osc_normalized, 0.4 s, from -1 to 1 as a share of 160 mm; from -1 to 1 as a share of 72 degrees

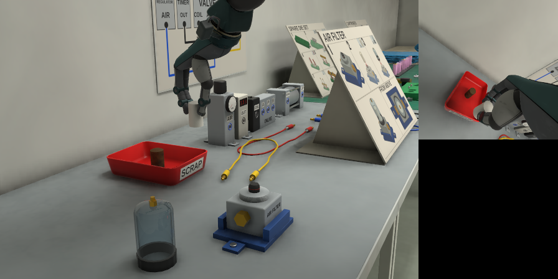R 552 4 139, 1 -1 -100, 100 -1 1, 18, tips 16 29 124, 21 62 125, 4 62 125. Camera -24 538 297, 69 -68 -27, -71 -70 -3

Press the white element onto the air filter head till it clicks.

[-0.530, 0.316, -0.001, -0.002, -0.002, 0.097, 0.93, 0.000, 0.000, 0.000, 0.000, 0.000, 0.000, 0.000, 0.000, 0.000]
